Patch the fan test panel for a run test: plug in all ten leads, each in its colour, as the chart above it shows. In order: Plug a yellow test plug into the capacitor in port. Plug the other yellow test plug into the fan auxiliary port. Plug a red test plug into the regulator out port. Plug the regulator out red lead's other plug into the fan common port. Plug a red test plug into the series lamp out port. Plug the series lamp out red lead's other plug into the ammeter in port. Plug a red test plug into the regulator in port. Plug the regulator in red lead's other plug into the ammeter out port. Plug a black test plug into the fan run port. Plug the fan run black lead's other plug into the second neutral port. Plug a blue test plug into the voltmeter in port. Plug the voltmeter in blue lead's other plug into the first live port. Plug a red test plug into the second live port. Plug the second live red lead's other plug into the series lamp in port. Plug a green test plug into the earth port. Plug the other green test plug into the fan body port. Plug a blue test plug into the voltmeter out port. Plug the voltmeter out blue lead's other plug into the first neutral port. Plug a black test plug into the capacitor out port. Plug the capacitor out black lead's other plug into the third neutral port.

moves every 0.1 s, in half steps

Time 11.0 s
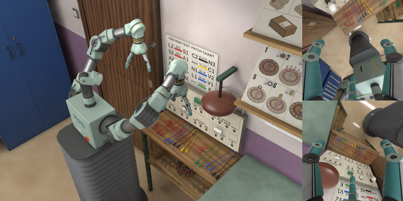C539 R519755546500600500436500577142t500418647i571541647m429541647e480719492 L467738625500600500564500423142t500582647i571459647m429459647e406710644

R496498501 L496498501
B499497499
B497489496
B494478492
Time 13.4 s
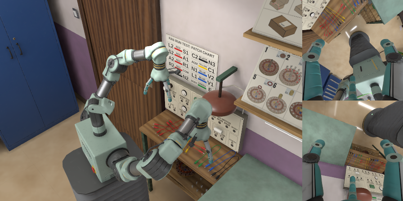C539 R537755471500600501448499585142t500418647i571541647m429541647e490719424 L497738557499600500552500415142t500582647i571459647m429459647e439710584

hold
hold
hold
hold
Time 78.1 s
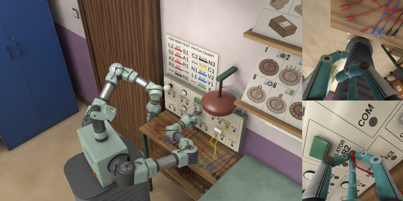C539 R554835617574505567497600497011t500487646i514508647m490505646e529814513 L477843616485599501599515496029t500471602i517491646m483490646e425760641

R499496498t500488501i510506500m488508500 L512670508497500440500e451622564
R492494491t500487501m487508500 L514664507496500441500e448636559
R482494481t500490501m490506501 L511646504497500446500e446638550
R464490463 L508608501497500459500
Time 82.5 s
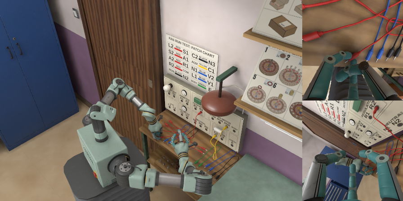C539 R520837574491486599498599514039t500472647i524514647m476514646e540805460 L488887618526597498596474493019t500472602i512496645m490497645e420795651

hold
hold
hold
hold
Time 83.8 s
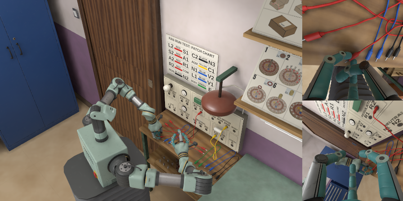C539 R520837575491486599498599514039t500472647i524514647m476514646e540805460 L488885618526597498596474493018t500472601i512496645m490497645e419794651

R497496513 L519412497506532508500
R497496513 L530400496510550509500e533414478
R496494514 L543392495515568511500e548410468
R496494514 L550392492517582512500
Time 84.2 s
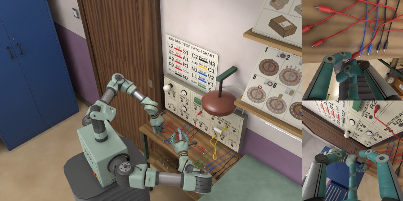C539 R520836577490486599498599514039t500472647i524514647m476514646e540805462 L491872618522598497594478472018t500472601i512495645m490497645e422783649

R497494515 L557396484516588507500
R497494515 L559402474517592502500
R497494515 L561408460516592494500
R494496515 L560414450517594486500
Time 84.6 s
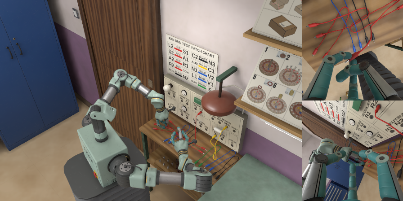C539 R520836579490486599498599514039t500472647i524514647m476514646e540805464 L500858616518598497572485432018t500472601i512495645m490497645e429772644

R494496515 L562416440516592479500
R494498518 L562420440517592473500
R495502525 L560424440515586472500
R495510535 L555430447514580470500
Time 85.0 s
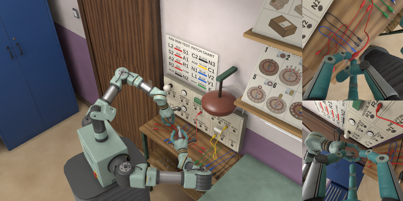C539 R519836582490486599498599514039t500472647i524514647m476514646e540806467 L510846607527596494531486406018t500472601i512495645m490497645e433767640

R494520546 L542444457511562473500
R492528553e497528562 L530460470508546478500
R492528550e496526561 L516476482
R493522542e496522548 L507486489504514492500
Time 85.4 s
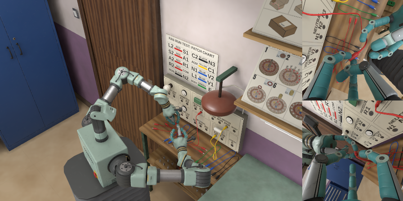C539 R519840589490486599498599514039t500472647i524514647m476514646e540809474 L516839602537593490502489401018t500473601i512495645m490497645e434765639

Re497512534
L497496497
R497500503
hold
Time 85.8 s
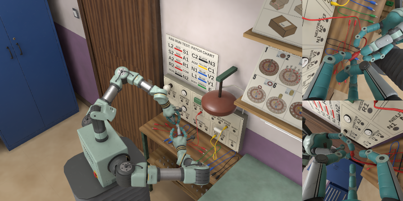C539 R518842592490486599498599514039t500472647i524514647m476514646e539810478 L516838601538592490499490401018t500472601i512495645m490497645e434765639

R497498500
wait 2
L499498498
hold
R497498500
hold
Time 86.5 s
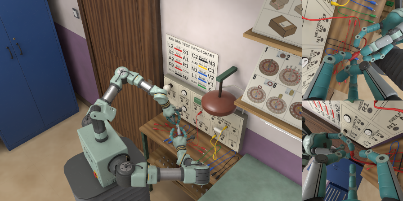C539 R518842592491486599498599514039t500472647i524514647m476514646e539810478 L516838601538592490499490401018t500472601i512495645m490497645e434765639

hold
R498496504500500497500t500505500i495498500m504497500
R499494508499498493500
R500490516497494487500t500505500i495497500m504497500
R499490521496490483500t500505500i495497500m504498500
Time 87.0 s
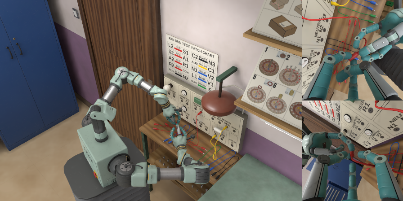C539 R518841594489487599501599513030t500477647i520512647m480512647e540810479 L517838601538592490499490401018t500472601i512495645m490497645e434765639

R499490521494490484500t500505500i496497500m504498500
R500492518496492485500t500505500i495497500m504498500
R499492511497496490500t500505500i495497500m504498500
Rt500505500i495497500m504498500
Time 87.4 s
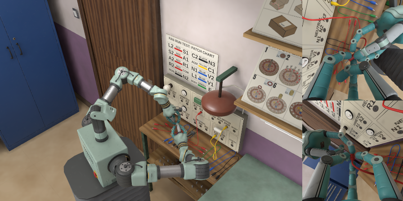C539 R518841597484490598508599511018t500484647i514508647m484509647e540806482 L517838601538592490499490401018t500473601i512495645m490497645e434765639

Rt500505500i495497500m504497500
Rt500505500i495497500m504497500
Rt500501500i499499500m505497500
Rt500499500m505498500
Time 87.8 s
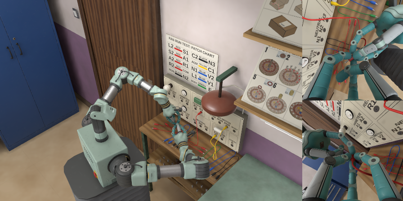C539 R518840597484491598509599511010t500488647i511506648m488507647e540805482 L516838601538592490499490401018t500472601i512495645m489497645e434765639

Rt500506497i491495495m506497496
Rt500516492i480489488m515491489
Rt500519490i477487484m519489486
hold
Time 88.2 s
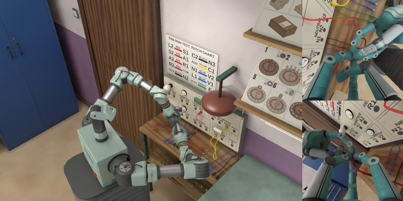C539 R518840597484491598509599511006t500489646i509506647m490506646e540805482 L516838601538592490499490401018t500472601i512495645m489497645e434765639

hold
Rt500516491
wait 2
Lt500500499i508495499m492495499
hold
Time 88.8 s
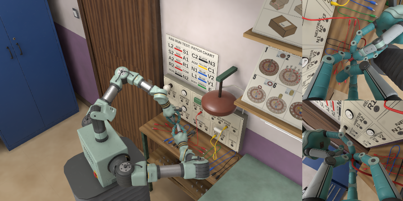C539 R518840597484491598509599511006t500489646i509506647m490506646e540805482 L516838601538592490499490401022t500472601i514493644m487495644e434765639

Lt500500501i508495499m492495499
Li505497501m493496501
Lt500499502i500500502m499498502
Li497501503m502499503
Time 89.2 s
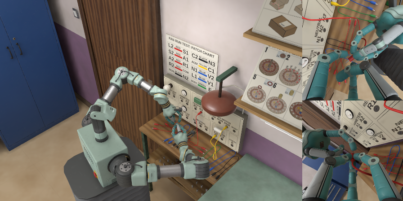C539 R518840597484491598509599511006t500489646i509506647m490506646e540805482 L517838601538592490499490401032t500472602i520490645m480490645e434765639

hold
hold
hold
L495488507i499500500m501500500
R500496497 L494478515500498500500
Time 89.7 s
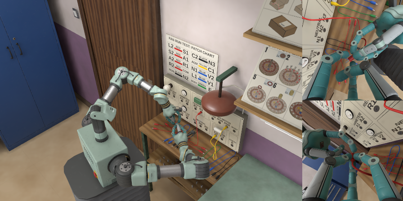C539 R518840597484491598509599511006t500489646i509506647m490506646e540805482 L516838601538592490499490401029t500471603i517491647m483491647e434765639

R506498492497506503500 L489466525499488498500
R518498485495518504500 L486460530497476500500
R537500469491536508500e503498469 L479464525494456499500
R558500454489554509500 L478474518491440502500
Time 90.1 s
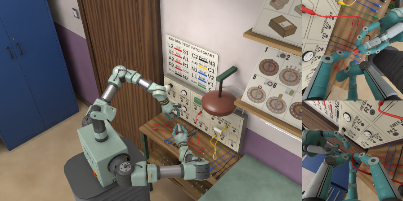C539 R521841596490492599508599509006t500489646i509506647m490506646e540805480 L515833605539592493509488401029t500471603i517491647m483490647e430763640

R576502442488572510500 L475486510487424503500e494476492
R591504435488582510500i479486486m519489487 L475494505483416504500e500480490
R599500441489590509500 L474498503478412505500
R605492452491592508500t500519489i477485483m522487484 L473500502475412505500
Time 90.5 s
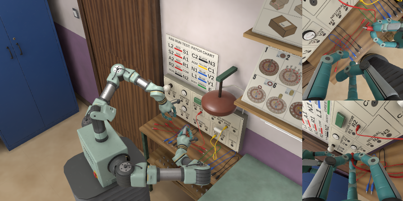C539 R535841587528498596504600501006t500489646i509505647m489506646e540806474 L512832607538592501546482413029t500471603i517491647m483490647e429759639

R605478476495588507500t500521487i474484480m524486482e493534542 L473500502471412506500
R601466499499582506500t500523486i472482477m527485479 L474500503470412507500
R597466523503566503500 L474500503467412507500
R589470541504548502500 L474502503466412510500
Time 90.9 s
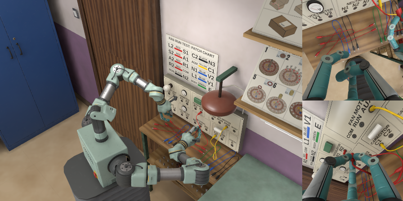C539 R551837585565500576501600499005t500490646i509505647m490506646e539811480 L508832608534594503580473446029t500471603i517491647m483490647e428759639

R578480547504530502500 L476500502468416508500
R564486549 L477500501471422509500
R545492535 L482498500476436509500
R528494524 L484498500482450510500
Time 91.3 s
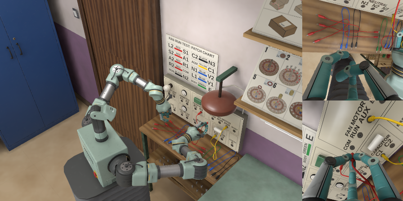C539 R562835592574500567500600500005t500490646i509505647m490506646e538812489 L505833608529596501595471487029t500471603i517491647m483490647e427761640

Rt500517490i478486484m520488486e498490517
Rt500516491i480486485m519489487
R500496500 L496498498498494501500
L499498498
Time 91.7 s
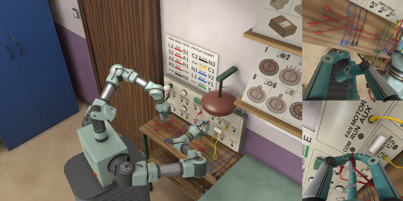C539 R564835593574500567500600500006t500490646i509505647m489506646e538810490 L503833608526597500597474501029t500471603i517491647m483490647e427761640

hold
hold
hold
hold
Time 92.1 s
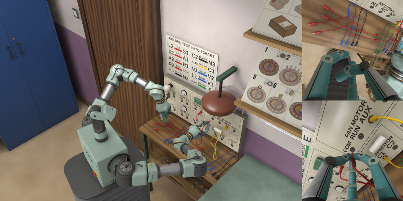C539 R564835593574500567500600500006t500490646i509505647m489506646e538810490 L503833608526597501597474501029t500471603i517491647m483490647e427761640

hold
hold
hold
hold
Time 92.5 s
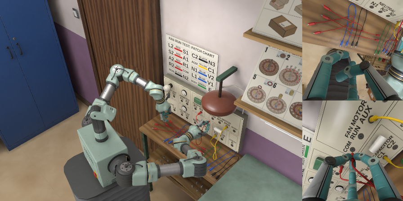C539 R564835593574500567500600500006t500490646i509505647m489506646e538810490 L503833608526597501597474501029t500471603i517491647m483490647e427761640

R503498503
R509498508
R516498516
R522498521
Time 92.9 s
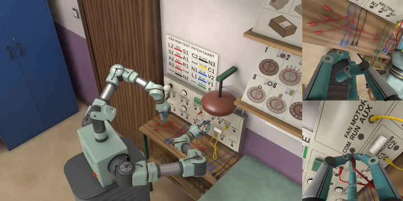C539 R566835595574500567500600500006t500490646i509505647m489506646e538810491 L503833608526597501597474501029t500471603i517491647m483490647e427761640

R521496522
R521496522
R518496519
R520496517
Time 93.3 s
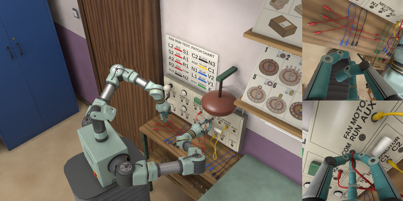C539 R569835598574500567500600500006t500490646i509505647m489506646e537810494 L503833608526597501597474501029t500471603i517491647m483490647e427761640

R520496517t500517490i478485484m520488486
R521496519t500519488i476484481m523487483
R517496514t500522487i474483479m525485481
R516496513t500522486i472482477m526485480
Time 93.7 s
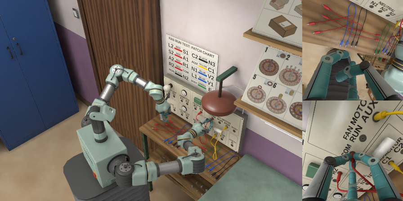C539 R571835600574500567500600500005t500490646i509505647m490505646e537809495 L503833608526597501597474501029t500471603i517491647m483490647e427761640

hold
hold
Ri472484477m527485480
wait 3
R503498503
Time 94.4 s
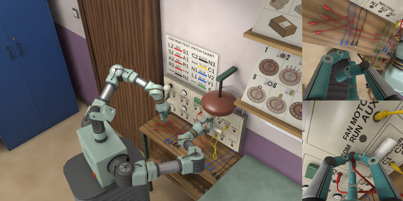C539 R571835600574500567500600500005t500490646i509505646m490505646e537809496 L503833608526597501597474501029t500471603i517491647m483490647e427762640

R499496498
R496498495
R495498497
R495498497
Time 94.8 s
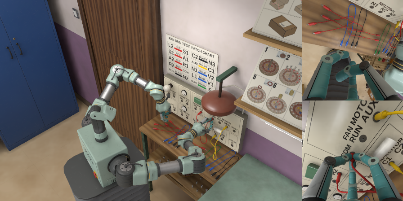C539 R571835600574500567500600500005t500490646i509505646m490505646e537809495 L504833609526597501597474501029t500471603i517491647m483490647e427762640

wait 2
Rt500520488i474485480m525486482
Rt500517490i478487484m521488485
Rt500519489i475485482m524487483
Rt500516491i480488486m520489487 L497498500500498500500
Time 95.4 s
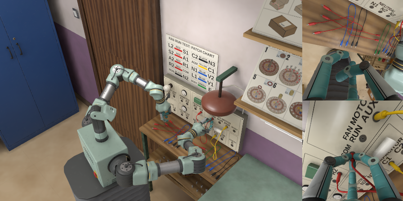C539 R571835600574500567500600500006t500489646i509505647m490505646e537810495 L504833609526597501597474501029t500471603i517491647m483490647e427761640

Rt500506497i493496496m507496496 L495504504502490496500
R497496497t500499500i500501500m499500500 L493512511504480489500e494502505
R499496498t500498500i501501500m498501500 L489526525509462482500
Rt500497500i502501500m498502500 L485538538509444477500
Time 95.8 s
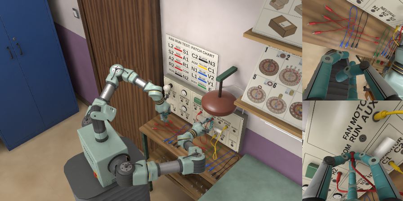C539 R571835600574500567500600500010t500487647i511506647m488506647e537809495 L503835610529596504595471508029t500471603i516491647m483490647e426761641

R500496500t500497499i503502499m497502499 L481550549507426471500
Rt500489500i512507499m490506500 L479558556504416468500
R496496495t500487500i513507499m489506500 L479560559500412466500
R488496489i510505500m492505501 L480562561496410467500
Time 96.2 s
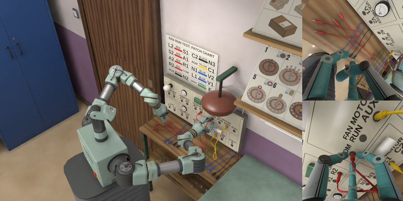C539 R571835600574500567500600500030t500477646i520512646m480511646e537809495 L501843619538590521580457542029t500471603i516491647m483490647e423766644

R473492473 L483560561491408471500
R457490458e507502471 L481560562488408473500
R438486435505496496500e511508447 L483560564483406480500e510558512
R424482412511490494500e511514423 L483560564480406485500e510556509
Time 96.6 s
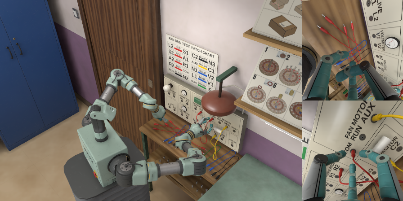C539 R566834595574500567500600500039t500472646i524514646m476513647e538810491 L498852629537586534546451574029t500471603i516491647m483490647e423775647

R418482386521476488500e512518383 L490562563475404492500e519554505
R423484364527464483500e508516350 L497562559475404498500
R441490351529450479500e502498324 L509564552473404505500
R462498347525440477500e494470318 L520562546474408509500
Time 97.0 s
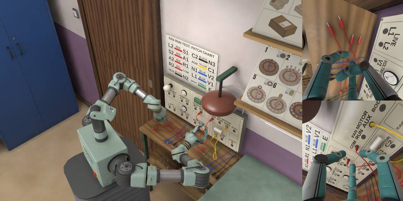C539 R555832578563487576507599512039t500472646i524514646m476514647e539812472 L497862638521590537502461592029t500471603i516491647m483490647e426783647

R492508353513434481500e484450324 L529560538473412512500
R520516361501434486500e476436343 L532558536476416515500
R542522369488436492500e471430365 L534554532479422515500
R560528375477438498500e473426395 L530546527483434517500
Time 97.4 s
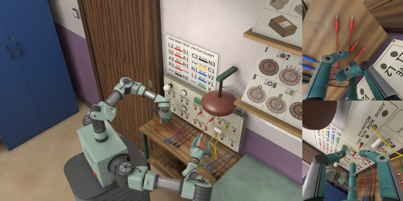C539 R555832558534477591510597521039t500472646i524514646m476514647e537804447 L501871644499595530463472589029t500471603i516491647m483490647e437790643

R568530381468440503500 L525538521486444514500
R566526398462450508500 L514524514491462510500
R553520420462462511500e490454475 L508514509495476507500
R533512449472476510500e493472485
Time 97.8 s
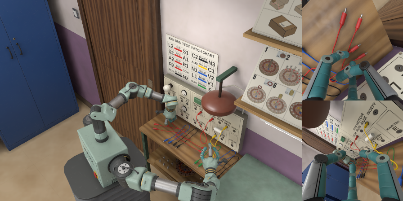C539 R564837542508492599504600508039t500472646i524514646m476514647e534794437 L504876646486597522445474579029t500471603i516491647m483490647e445796639

Re497486497
hold
R500498497496498501500
hold
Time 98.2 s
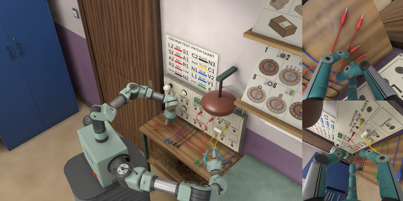C539 R566838539503499600500600501039t500472646i524514646m476514647e533792436 L504877647485597521443474578029t500471603i516491647m483490647e446797638

R497496500
hold
hold
hold
R496496501
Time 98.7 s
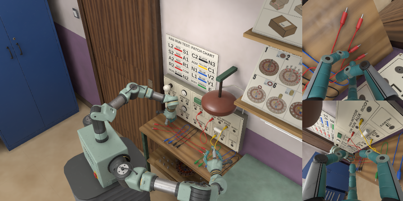C539 R566838539503500600500600500039t500472646i524514646m476514647e533792436 L504877647485597521443474578029t500471603i516491647m483490647e446796638

L496498501
hold
R496496501
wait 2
Re507494515 L492504506
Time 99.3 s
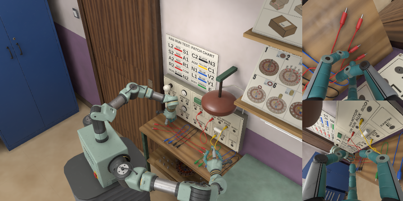C539 R566838539503500600500600500039t500472646i524514646m476514647e533792436 L504877647485597521443474578029t500471603i516491647m483490647e445796638

L489512515498498501500
L480524527498496501500
L476538533497494500500
L473544533
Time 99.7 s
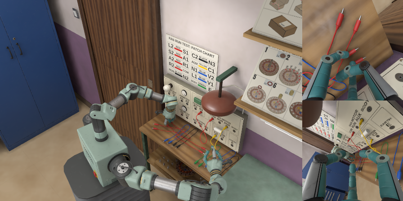C539 R566838539503500600500600500039t500472646i524514646m476514647e533791437 L502881650484597520442474577029t500471603i516491647m483490647e445798639

L476542528
L483534520500498500500
L489524512
hold
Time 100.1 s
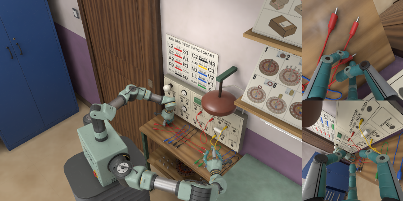C539 R566838539503500600500600500039t500472646i524514646m476514647e533791437 L499886653484597520441475576029t500471603i516491647m483490647e443802640

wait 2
Li500499500
R497496503 Li500498500
Lm500499501
Li491503501m509504501
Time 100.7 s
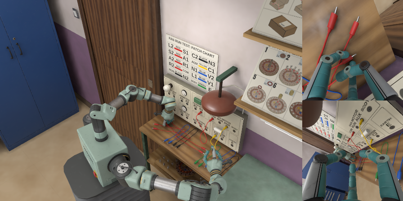C539 R566838539503500600500600500039t500472646i524514646m476514647e533791437 L499886654484597520441474576028t500471603i516491646m484491646e443802640

Li485508493m515508493
Li487507493m512507493
Li492503495m508502495
L497498500i493499497m507498497
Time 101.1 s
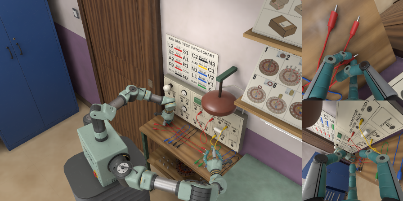C539 R566838539503500600500600500039t500472646i524514646m476514647e533790437 L499887654484597520441474576019t500471603i511496645m488497645e443802640

hold
Li493500497
hold
hold
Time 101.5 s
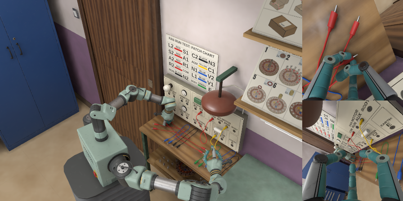C539 R566838539503500600500600500039t500472646i524514646m476514647e533790437 L499887654484597520441474576020t500471603i511495645m488495645e443802640

hold
hold
hold
L495490497500496500500
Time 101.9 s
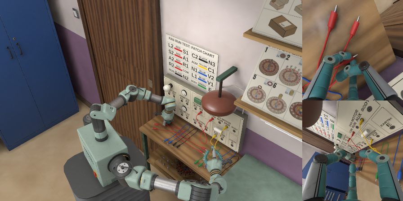C539 R566838539503500600500600500039t500472646i524514646m476514647e533790437 L499887654484597520441474576020t500471603i511495645m488495645e443802640

L491486492500488500500
L478484479500470500500
L462486464500452500500
L447492448500454500500
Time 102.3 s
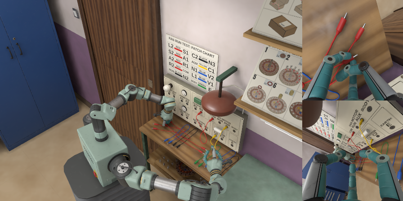C539 R566838539503500600500600500039t500472646i524514646m476514647e533790437 L496885650481597517430474567020t500471603i511495645m488495645e442801641

L440498438500466500500
L443502431500492500500
L450504427500512500500
L461504434500524500500
